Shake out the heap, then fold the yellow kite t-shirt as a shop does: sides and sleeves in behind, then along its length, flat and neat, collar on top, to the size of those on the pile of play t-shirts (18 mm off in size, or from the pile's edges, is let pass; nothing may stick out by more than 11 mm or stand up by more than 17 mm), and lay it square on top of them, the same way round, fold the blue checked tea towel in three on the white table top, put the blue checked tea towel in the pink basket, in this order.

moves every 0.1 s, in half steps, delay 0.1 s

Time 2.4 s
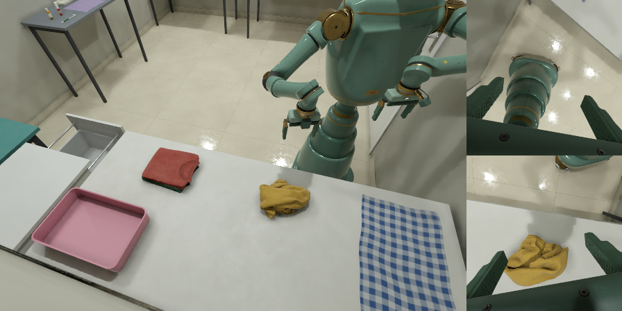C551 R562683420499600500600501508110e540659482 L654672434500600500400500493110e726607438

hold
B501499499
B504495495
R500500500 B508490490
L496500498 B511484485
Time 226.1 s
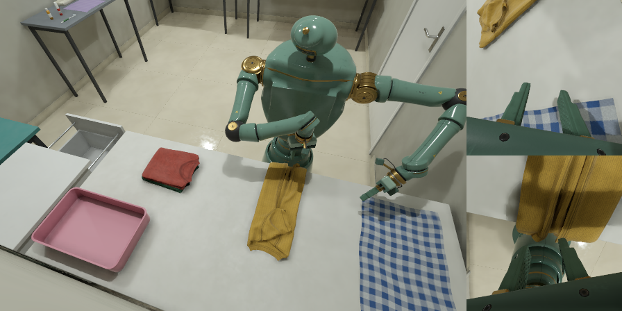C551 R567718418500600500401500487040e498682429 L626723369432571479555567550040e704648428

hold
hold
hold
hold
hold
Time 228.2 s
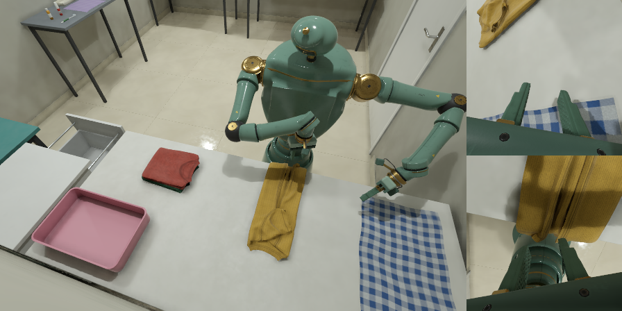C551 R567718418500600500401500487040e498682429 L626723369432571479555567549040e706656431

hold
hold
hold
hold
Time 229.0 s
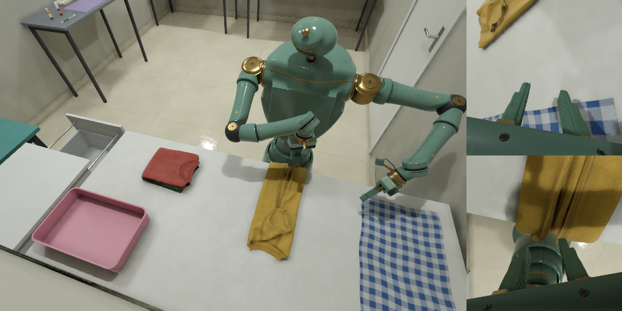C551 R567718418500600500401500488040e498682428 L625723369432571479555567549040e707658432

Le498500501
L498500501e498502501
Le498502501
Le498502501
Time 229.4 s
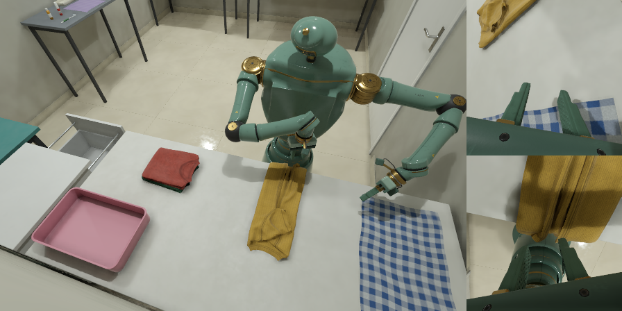C551 R567718418500600500401500488040e498682428 L625723369432571479555567549040e707658432

Le498500501
Le498500501
hold
hold
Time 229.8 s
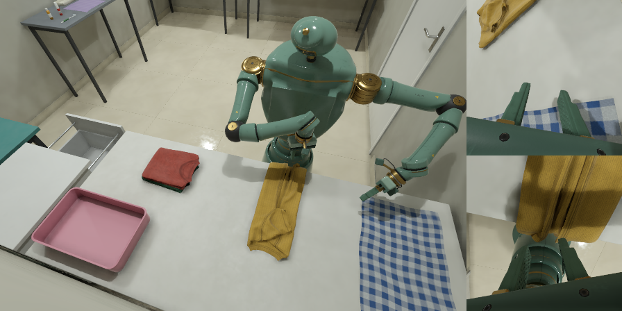C551 R567718418500600500401500487040e498682428 L625723369432571479555567549040e707658432

R473500473500516497505 L459500488506494495505
R447500445502532496511 L417500475511488492511
R436500433504538495500 L400500469514488489500
R440500435504540495505e461506519 L404500471513488488505
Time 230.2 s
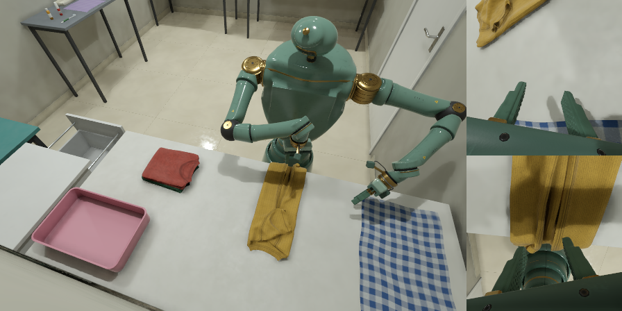C551 R558719409503600501400503506051e491682431 L611724365437576481555561557051e700660419

R444500437502540496500e469508518 L411498474513486488500
R446502440502540496506e474506515 L412498475513486488506
R447502442502540496500 L415500476513486488500
R451502444501538494505 L421500477513486488505e420490432
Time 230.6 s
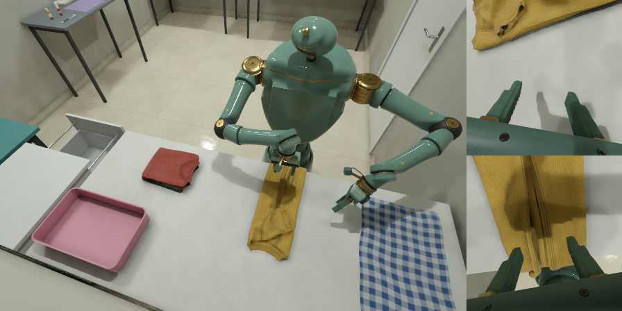C551 R544719394507600502408506539067e485683434 L590724359448584484554547570067e684662401

R454502445501538494500 L426500478512486489500e418486439
R456504448502538496506 L430498480512486489506
R460504450502540496500 L434500482514488489500
R461502451502540496505 L436498480514488489505
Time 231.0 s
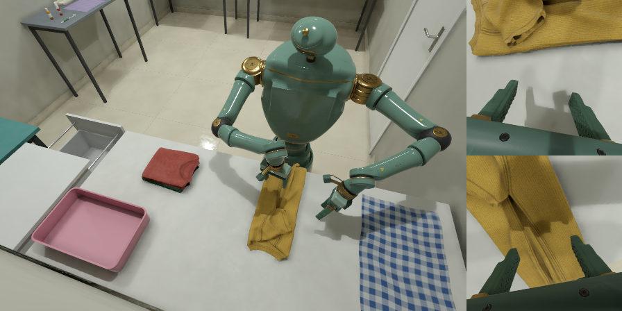C551 R536720384511599502421508561073e483683435 L577724354455589488551537578073e666659389

R464502455501540494500 L438500484513486488500
R468504457499538496505 L445500486512486489505
R472504459502538496500 L452498486512488489500
R476504461502538496506 L458498487512488489506
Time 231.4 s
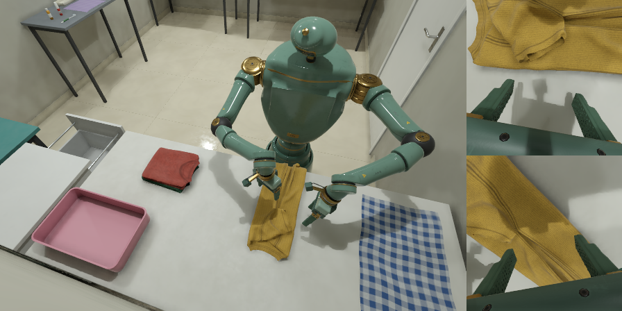C551 R528721374515599500443509582083e483682434 L564724351465593493546524586083e649657383

R478504464502538496500 L462500489512488489500
R479506468501538494505 L464500492513488488505
R482506469501540494500 L470498493513486488500
R486506471502540496506 L474498492512486489506
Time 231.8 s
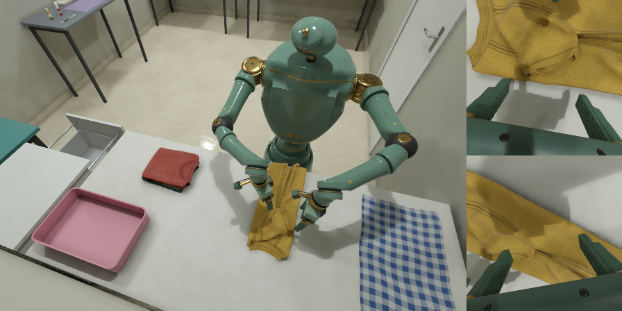C551 R523723367518598497470509595094e484681434 L556725349474596500538510592094e634657382

R488504474502538496500 L481498494513488490500
R491506477502538496500 L486498495513488490500
R493508478502532496500 L489502496
R496510481503526498505 L490506497500498497505
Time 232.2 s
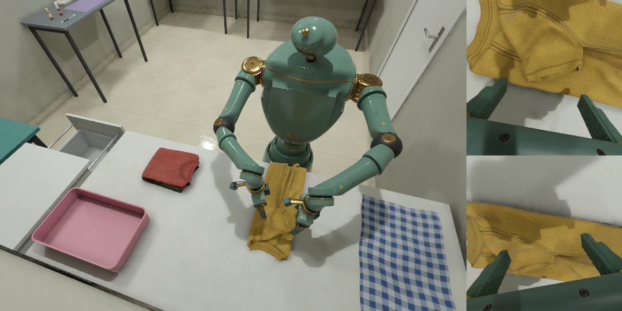C551 R521724361520598494497507600100e486680432 L553725347480598506532500595100e624657383

R497512482504526499500 L492510496
R500514483504526499500 L492514496500500500500
R501516484504524499500 L494518495
R502516486504524499505 L495520496500500500505
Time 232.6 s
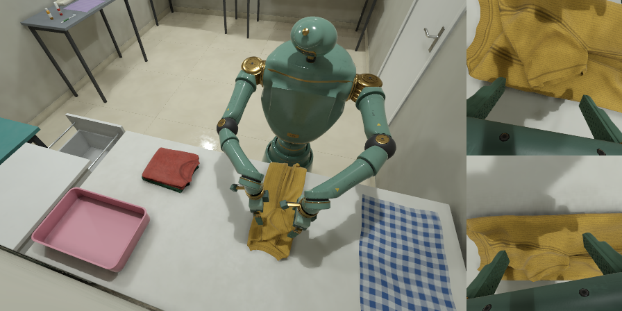C551 R521728358520598494516503599105e490680430 L551728346480598507531500595105e621660383

R506518488504524499500 L496520498
R506518491503522498500 L497520500
R506510495502514499500 L500512500
R502502499
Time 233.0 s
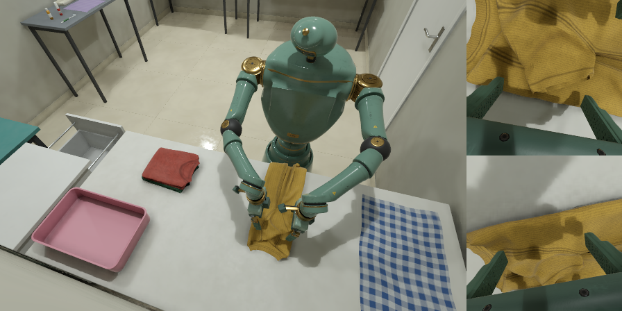C551 R522731355520598494531500595110e494680429 L551732346480598507531500595110e619663384

L501498502
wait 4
L501498502
hold
hold
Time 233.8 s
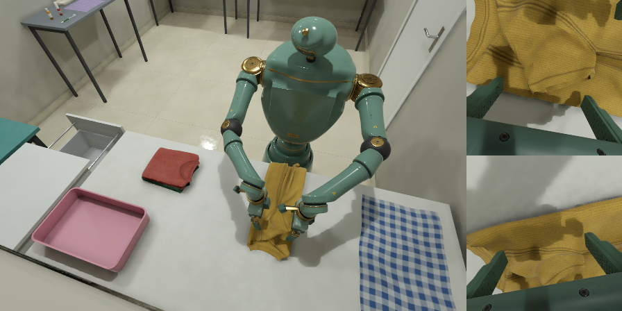C551 R522731355520598494531500595110e494680429 L551732346480598507531500595110e619662384

R500508500 L501508502
R502518499 L501518502e494504502
R503520498 L498520501
R502518499 L498514501
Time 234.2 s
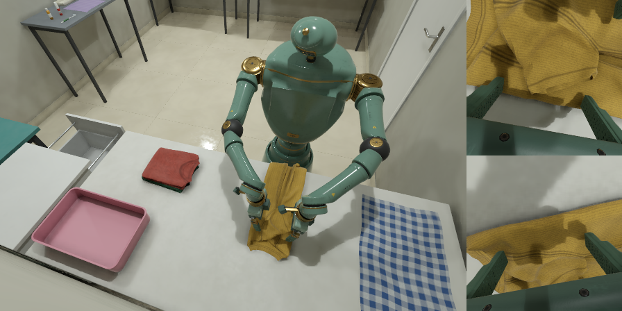C551 R522734355520598494531500595110e495681429 L551735346480598507531500595110e618663384

R503516500 L501514502
R500514500 L500512500
R500510500 L500508500
R501508502 L500506500
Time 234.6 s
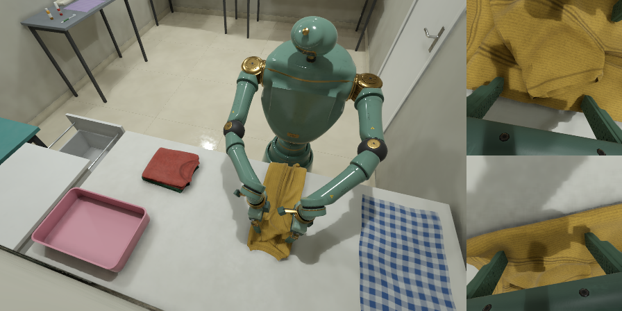C551 R522738355520598494531500595110e497682429 L551738346480598507531500595110e618665384

R501506502 L501504502
R500506500 L500504503
hold
R501502502 L500502500
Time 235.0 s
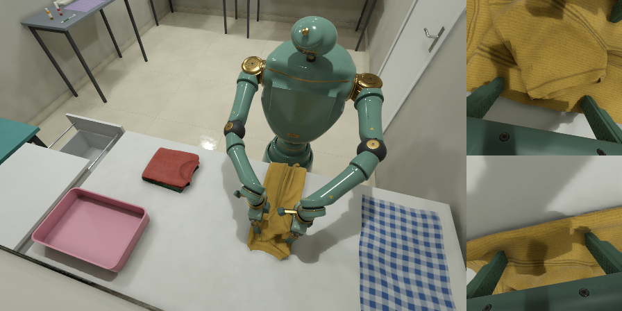C551 R522739355520598494531500595110e497682429 L550739346480598507531500595110e617666384

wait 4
L501502502
hold
hold
R498500501
R496500501
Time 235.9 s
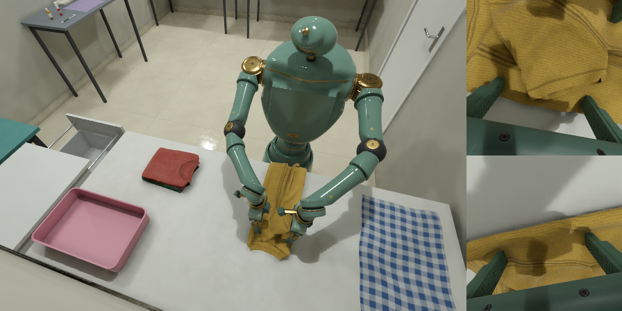C551 R522739355520598494531500595110e497683429 L551739346480598507531500595110e617666384

R492500503
R491500504
R490500503
R488500504
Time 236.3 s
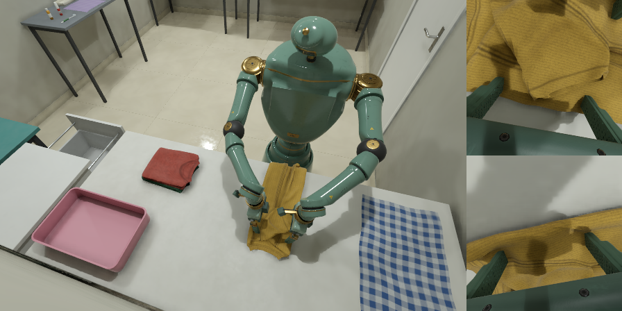C551 R521739355520598494531500595110e495683430 L551739346480598507531500595110e617666384

R486500505
hold
hold
hold
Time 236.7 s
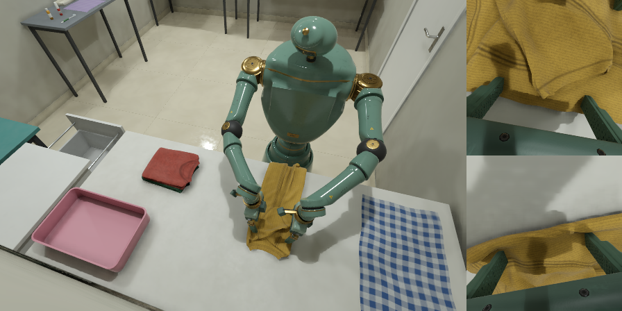C551 R519739356520598494531500595110e494683430 L551739346480598507531500595110e617666384

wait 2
R497498502
R494498502
R492500503
R492500503
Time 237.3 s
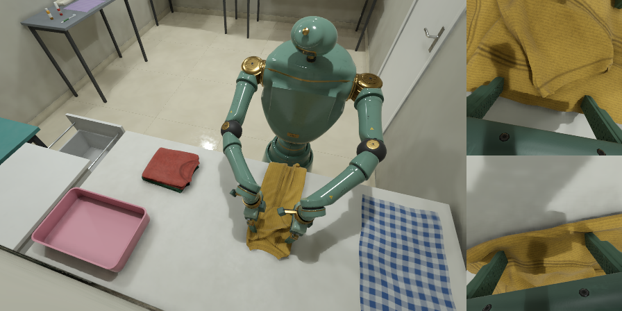C551 R518739356520598494531500595110e493683431 L551739346480598507531500595110e617666384

R491500504
R491500504
R492500503
R492500503
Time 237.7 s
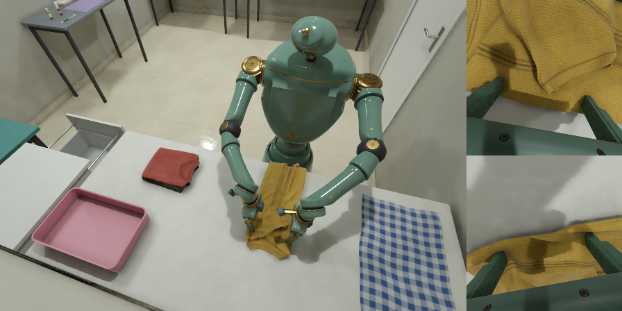C551 R516739357520598494531500595110e492684431 L551739346480598507531500595110e617666384

R492500503
R492500503
hold
hold
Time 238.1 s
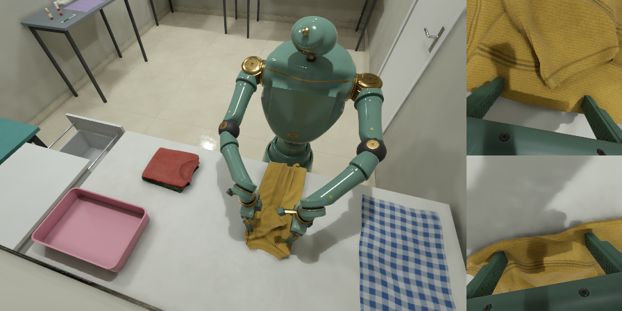C551 R514739357520598494531500595110e491684432 L551739346480598507531500595110e617666384

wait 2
R500498500
R500494500
R498492501
R498488501
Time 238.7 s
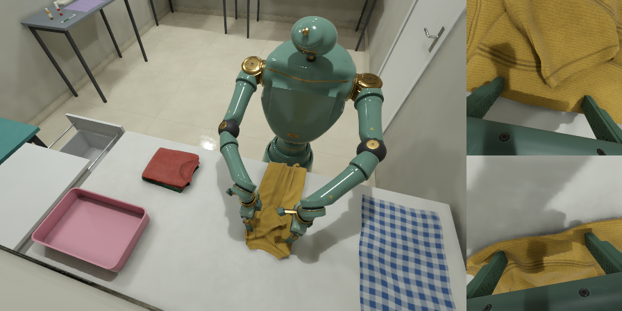C551 R514739357520598494531500595110e490684432 L551739346480598507531500595110e617666384

R500486500
R500486500 L501498502
R500486503500500500494 L501494502
R498482504498494497495 L500488500
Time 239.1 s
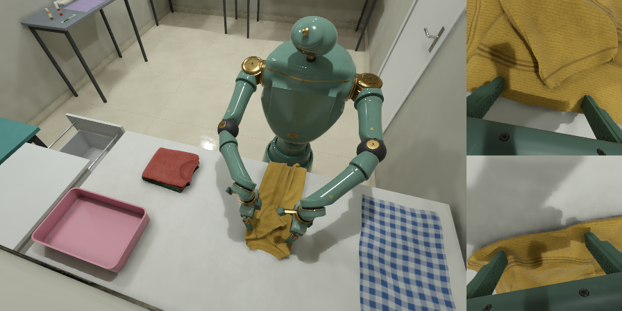C551 R514736357520598494531500595108e489683432 L551739346480598507531500595110e618666384

R496480508495486496496 L501482502498502501491
R492480513494484495500 L505476504498510504500
R490478517494484495494 L511474504499518508495
R488476521494482495500 L519470509498522511496
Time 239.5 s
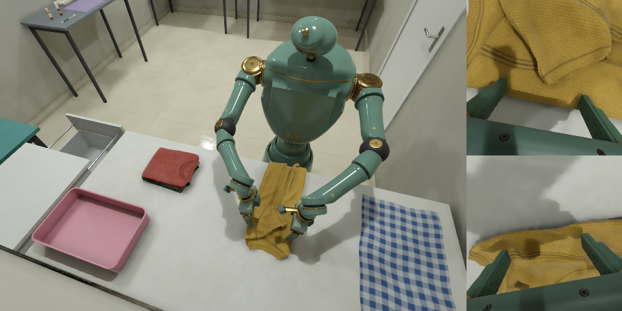C551 R513731360524597491521504598095e484683435 L552734346478597507538502592096e622663383

R485476524494482495495 L528466511498522511494
R483474528494484495500 L538462514498522511500
R483474528494486495500 L539462516497520510500
R490484520498490497500 L526474511499514506500
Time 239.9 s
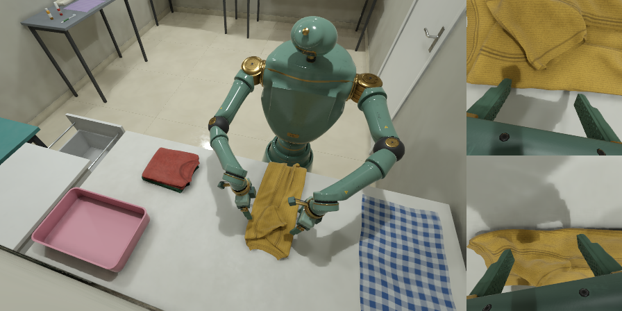C551 R510727364528596490510508599090e476684440 L558727348472596509550507586090e635661382

L509490506
hold
hold
hold
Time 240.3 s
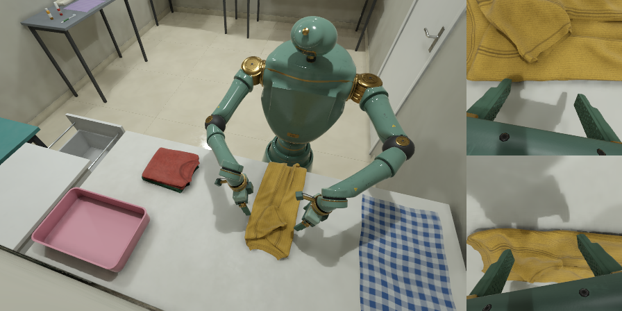C551 R509725366529595490507508599090e476684440 L560725349471595510554508584090e637660382

hold
R505500514493490498497 L505500514495510506497
R510500527486478498504 L510502527490520510504e542500503
R514500539483474498500 L513500538490524513500e548500504
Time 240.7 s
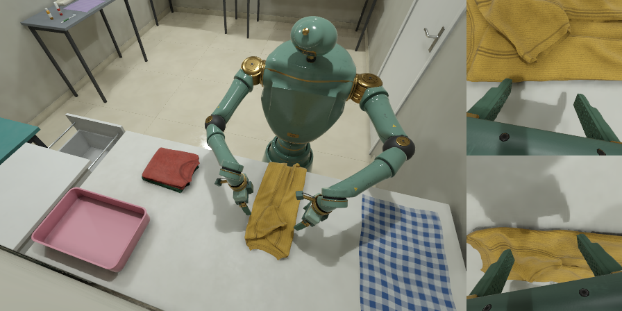C551 R510726368530594488499513599084e473686444 L561726352468594508559513579084e641660383

R518502544485474496496 L514500542490526513496
R519504549484476495500 L517504547490526513500
R519502553484476495497 L519504553488526511497
R520502557485474496500 L520502557488526511500
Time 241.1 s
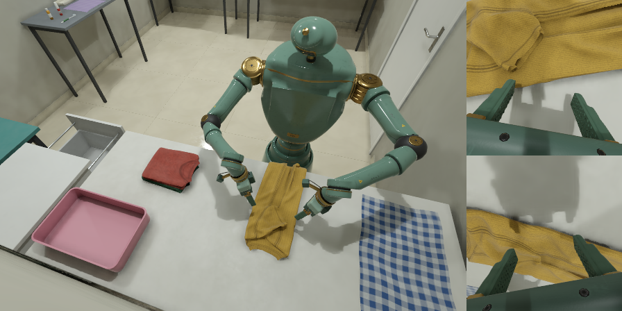C551 R514726378536592482482526595077e467692453 L565726362461592507572526565077e653662385

R523504558485474496497 L520502557491526512497
R524506562485474496500 L522504561491526512500
R524504562485474496496 L522502563490524513496
R523504565485474496500e488526554 L523502565490524513500
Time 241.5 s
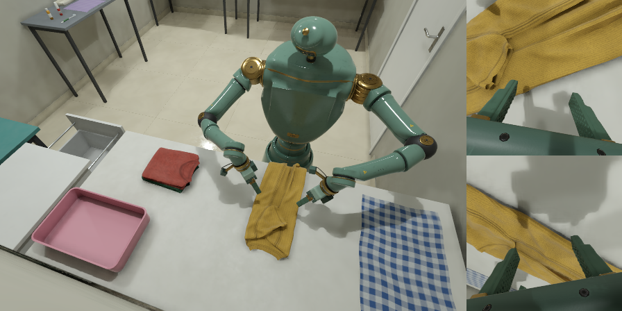C551 R518727389540589479467536587070e463697464 L569727373455589508579536550070e664665389

R524504567485476496497 L523504565491526512497
R524504567485476496500 L524506567491526512500
R524504567485474496497 L524504567490524513497
R524504567485474496500 L524502567488524511500
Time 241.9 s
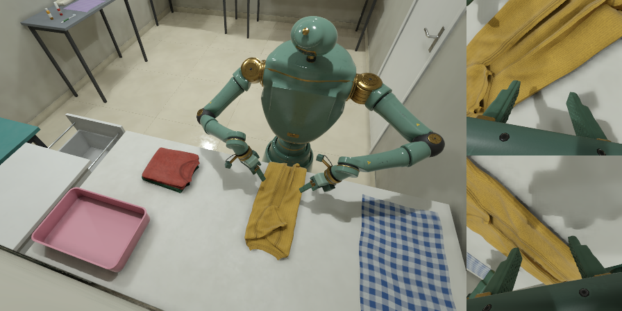C551 R523728404546585476452547574064e460701477 L574728387448585509583547531064e674668394

R524504567485474496496 L523502565488526511496
R524504562485476496500 L522504563491526512500e536502525
R524502559485476496497 L522504561491526512497
R522502556485474496500 L522502556490526513500
